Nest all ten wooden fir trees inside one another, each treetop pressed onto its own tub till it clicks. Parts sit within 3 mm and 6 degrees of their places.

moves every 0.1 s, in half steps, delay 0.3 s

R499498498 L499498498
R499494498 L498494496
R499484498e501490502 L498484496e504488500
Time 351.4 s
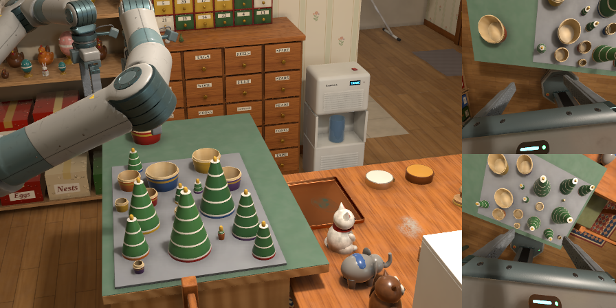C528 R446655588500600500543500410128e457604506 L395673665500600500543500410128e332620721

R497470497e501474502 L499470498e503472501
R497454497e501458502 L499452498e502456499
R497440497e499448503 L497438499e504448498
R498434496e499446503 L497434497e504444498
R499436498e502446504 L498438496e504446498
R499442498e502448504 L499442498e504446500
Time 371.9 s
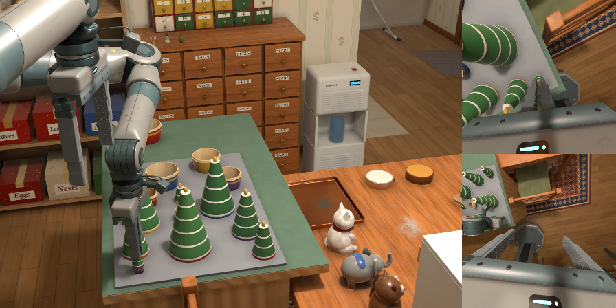C528 R441619470500600500486500401128e405568395 L439721542500600500486500401008e438630623

hold
hold
L482484504
L467450509
L448416515e494452525
L438388524
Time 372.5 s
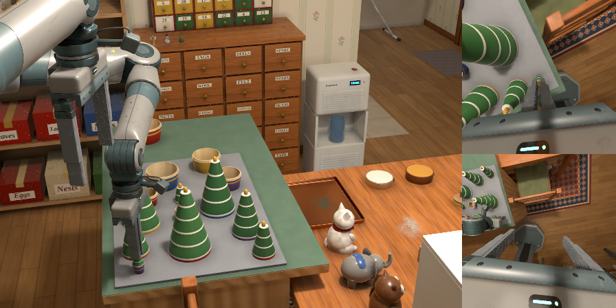C528 R441619470500600500486500401128e405568395 L439722542501600500486500401008e438630623

L433380537
L438380552
L449390572
L465402591
L481422612
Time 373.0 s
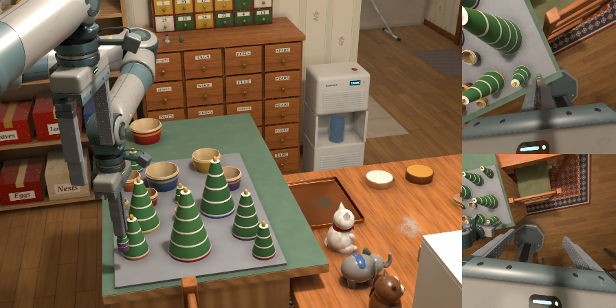C528 R441619470500600500486500401128e405568395 L429705546501600499486499401008e436622629

L491442629e381460620
L494468641e362482622
L492492647
L482518644
L474540641
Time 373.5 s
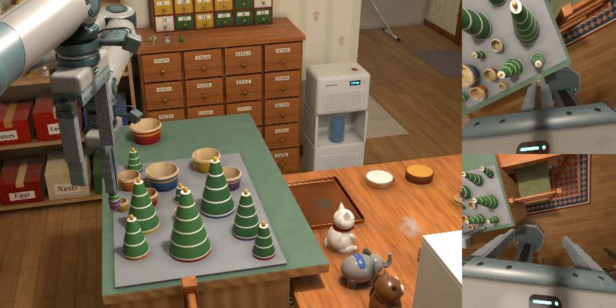C528 R442619470500600500486500401128e405568395 L425688567501600499486499401008e421611648

L469562630
L469578620
L471588605
L476590592
L482578572
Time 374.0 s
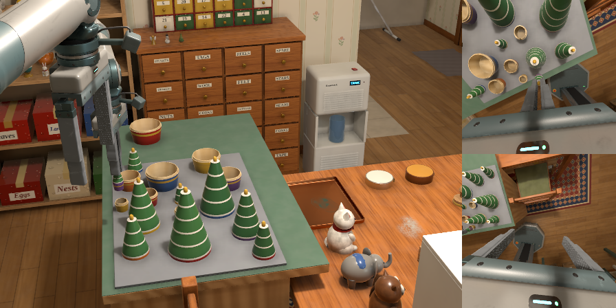C528 R441619470500600500486500401128e405568395 L421694595500600499486499401008e389614670

L488562552
L493538527
L495518513
hold
hold
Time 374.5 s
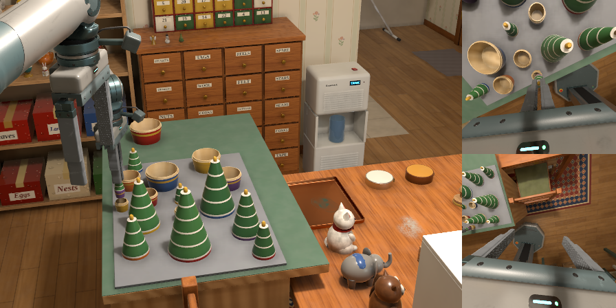C528 R441619470500600500486500401128e405568395 L418710611500600499486499401008e371617677

hold
L497522499
L497542499
L497548499
L499538498
L497524499
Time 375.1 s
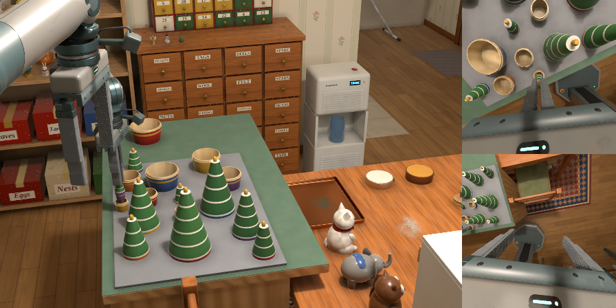C528 R441619470500600500486500401128e405568395 L418712612500600500486500401008e370617677

L497514499
L497508499
hold
hold
hold
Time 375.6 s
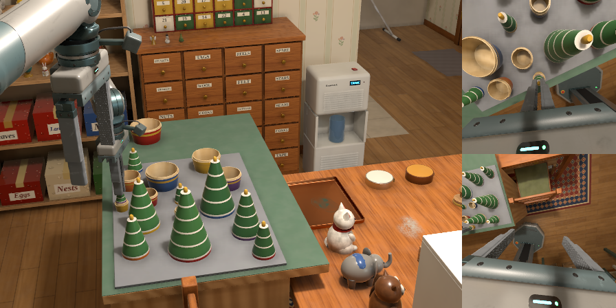C528 R442619470500600500486500401128e405568395 L418720612500600500486500401008e372619676

L499498498500500500522
hold
hold
hold
L502488499
L512468501
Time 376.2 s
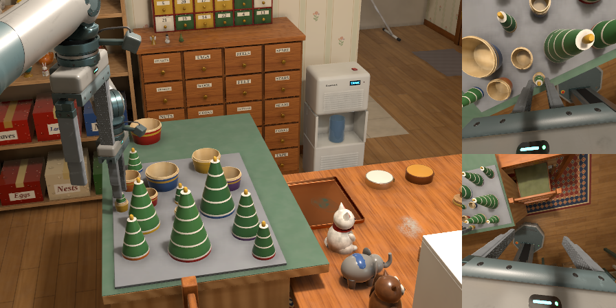C528 R441619470500600500486500401128e405568395 L418721612500600500486500401030e373619676

L528452505
L551446510
L576452516
L597464519
L613478521e570494479
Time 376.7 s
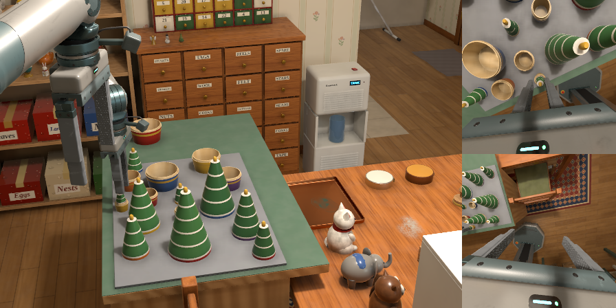C528 R441619470500600500486500401128e405568395 L420716613500600500486500401030e372618676

L621488524e578492473
L621500524502500499500
L614508523
L597518519
L576526516
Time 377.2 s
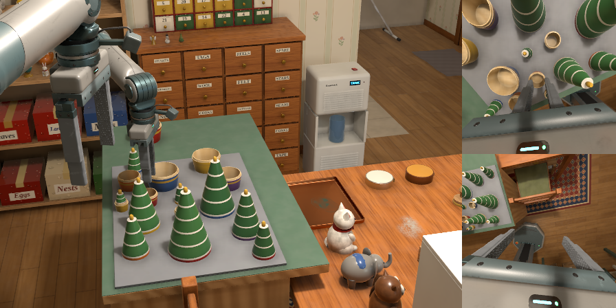C528 R442619470500600500486500401128e405568395 L441711617500600499486499401030e381617673

L551534510
L527540505
L512538501
L503532501
L499520498
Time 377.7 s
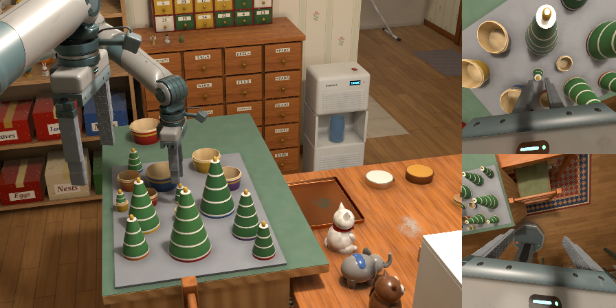C528 R442619470500600500486500401128e405568395 L459717620499600500486500401030e395618667

hold
hold
hold
hold
L497498499500500500470
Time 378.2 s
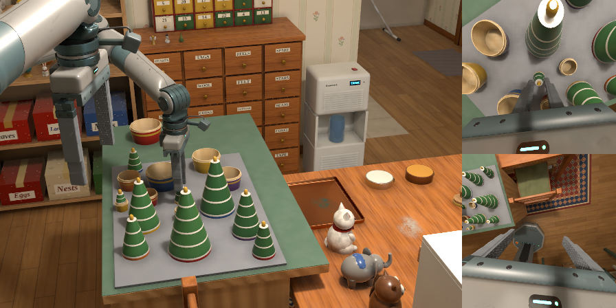C528 R441619470500600500486500401128e405568395 L459721621500600500486500401030e396620667

hold
hold
hold
L494484496
L487462491
L475436483
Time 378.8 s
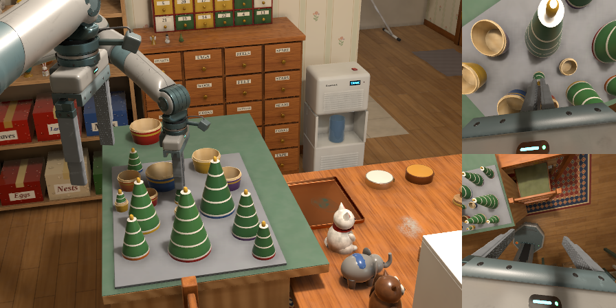C528 R441619470500600500486500401128e405568395 L459721621500600500486500401008e396620667

L457420478
L436416474
L413422474
L392438475
L375456476
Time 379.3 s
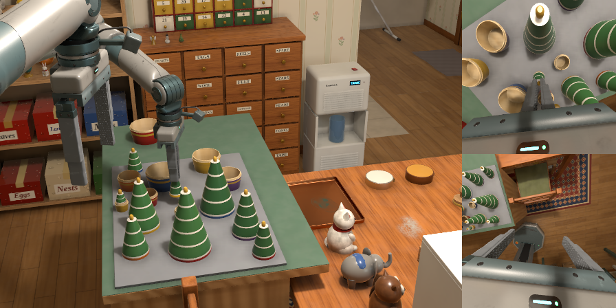C528 R442619470500600500486500401128e405568395 L455712618501600500486500401008e392618669

L367474477
L367488479
L382496482
L405502484
L433504489
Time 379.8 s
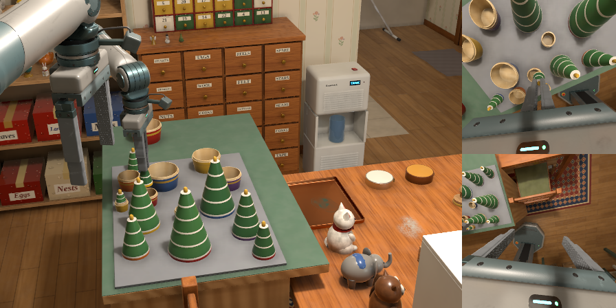C528 R441619470500600500486500401128e405568395 L433702614501600500486500401008e378616674

L462504493
hold
hold
hold
hold
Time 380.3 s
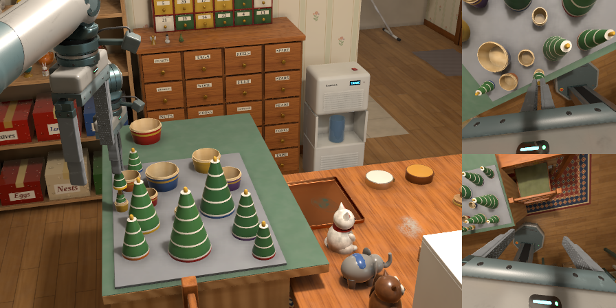C528 R441619470500600500486500401128e405568395 L418703612500600500486500401008e367616677

L497520499
L497544499
L497560499
L497562499
L497550499
L497536497
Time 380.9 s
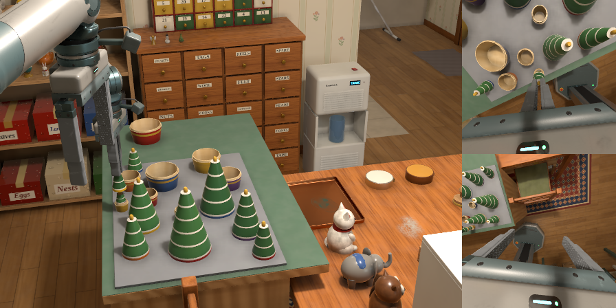C528 R441619470500600500486500401128e405568395 L418705612500600500486500401008e368616677

L497524497
L497520499
L497518499
L497520499
hold
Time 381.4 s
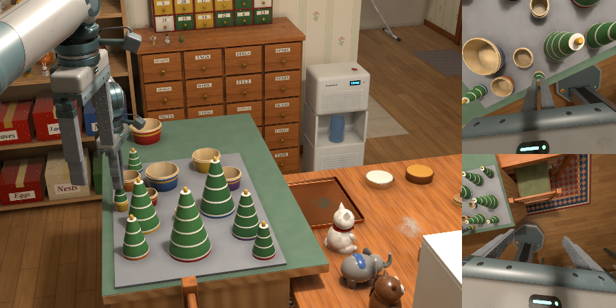C528 R442619470500600500486500401128e405568395 L418715612500600500486500401008e371618676

hold
hold
hold
hold
L498484496
L503450492
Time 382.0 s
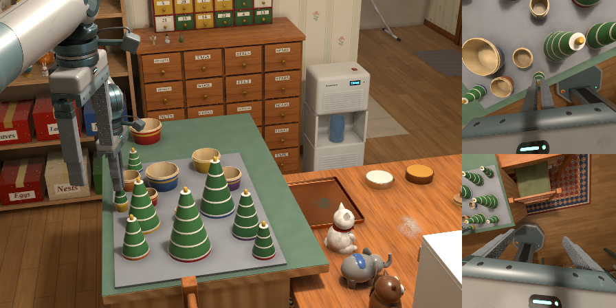C528 R441619470500600500486500401128e406568395 L418716612500600500486500401008e372618676

L515420489
L527404488
L550414490
Re503502503 L574432493e553482487
L600456494
L621476491
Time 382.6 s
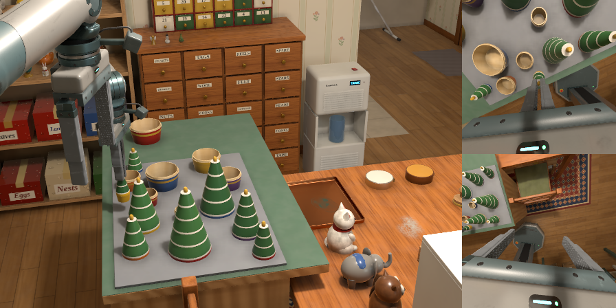C528 R442619471500600500486500401128e405568395 L421705610500600500486500401008e371617677

L633494479
L630510467
L620522454
L607530446
L584530448e593508444
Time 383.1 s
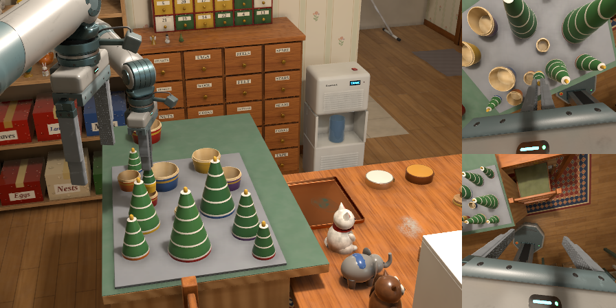C528 R442619470500600500486500401128e405568395 L442699608499600500486500401008e385614672

L562526458e571504454
L536516473
hold
hold
hold
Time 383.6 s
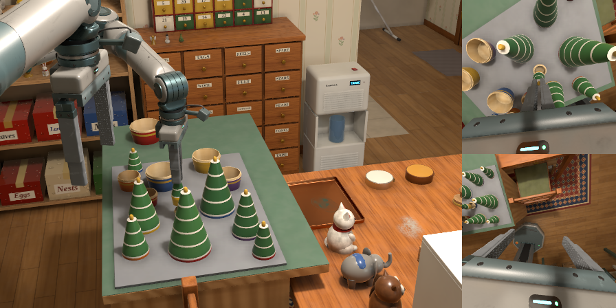C528 R442619470500600500486500401128e405568395 L461705599499600500486500401008e405615661

hold
hold
L499514498
L499528498
L497540499
L497542499
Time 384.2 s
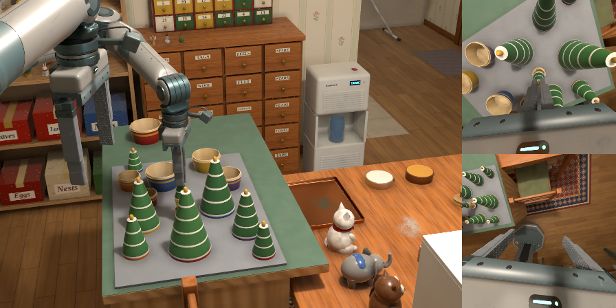C528 R441619470500600500486500401128e405568395 L462705598500600500486500401008e407615660

L497534499
L497526499
L499516498
L498510496
hold
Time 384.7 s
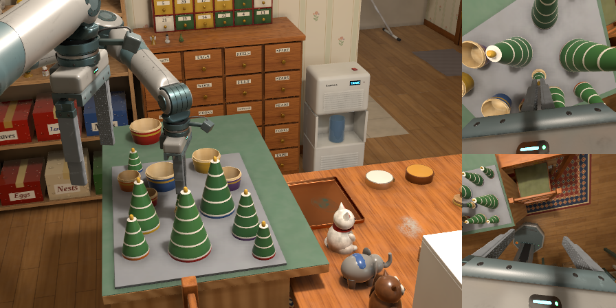C528 R442619470500600500486500401128e405568395 L462712598500600500486500401008e409618659

hold
hold
hold
L497498499500500500522
hold
hold
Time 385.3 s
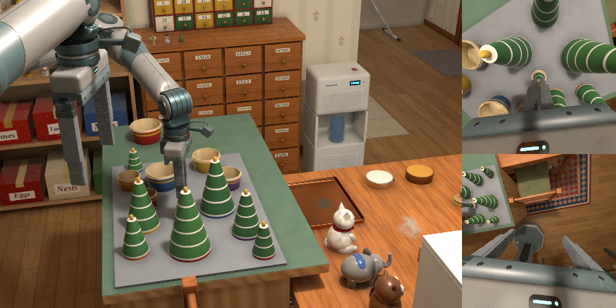C528 R441619470500600500486500401128e405568395 L463715598500600500486500401008e409619658

hold
L495488502
L491468509
L482452524
L472444539
L461448560
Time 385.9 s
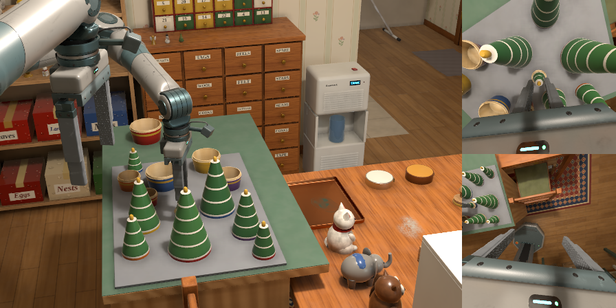C528 R442619470500600500486500401128e405568395 L462715598500600500486500401030e409619658

L449456576
L440466589
L432474601
L427482610
L422488617
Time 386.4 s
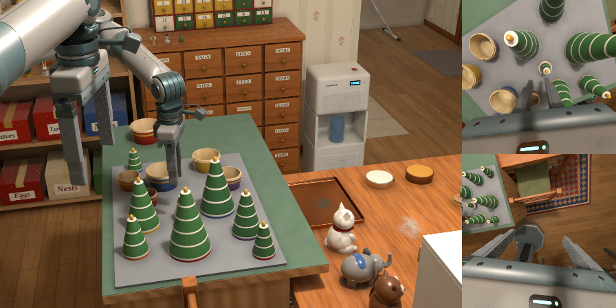C528 R441619470500600500486500401128e405568395 L457706607500600500486500401030e399616665

L418496623
L417500626
L417504626
L420508622e380504515
L422512617e390504510
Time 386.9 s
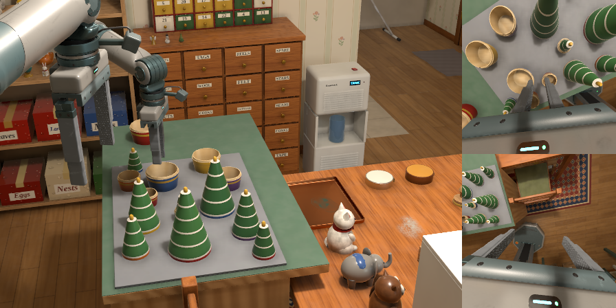C528 R441619470500600500486500401128e405568395 L443703629500600500486500401030e374615676

L427514610e401508506
L435518598
L442522586
L452526568
L464530552
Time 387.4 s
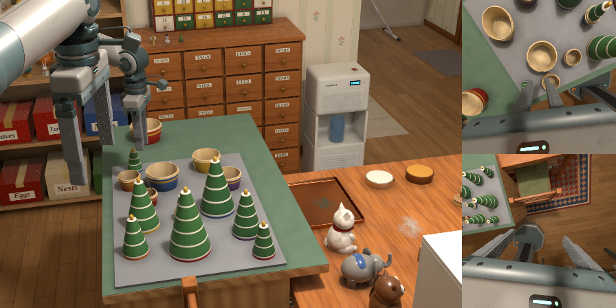C528 R441619470500600500486500401128e405568395 L428705654500600499486499401030e349616680

L476534533
L486540517
L493538508
L496532502
L497520499
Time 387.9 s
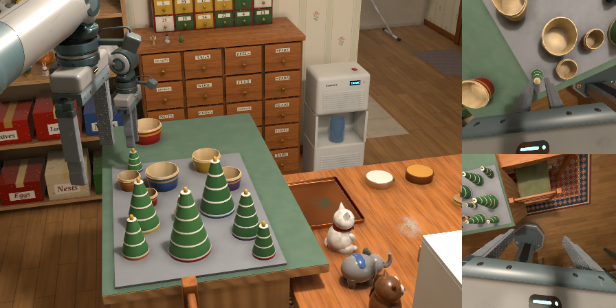C528 R441619470500600500486500401128e405568395 L419710668500600499486499401030e339616680

hold
hold
hold
hold
L497498499500500500470
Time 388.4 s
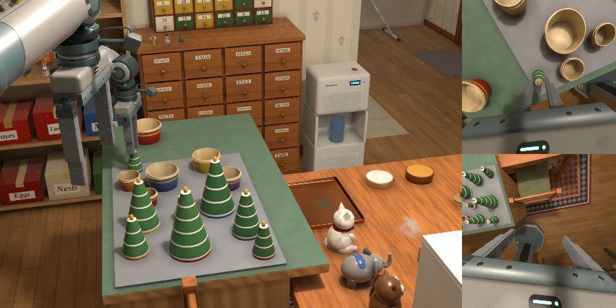C528 R442619470500600500486500401128e405568395 L419717669500600500486500401030e341616680

hold
hold
hold
L501484493
L506460484
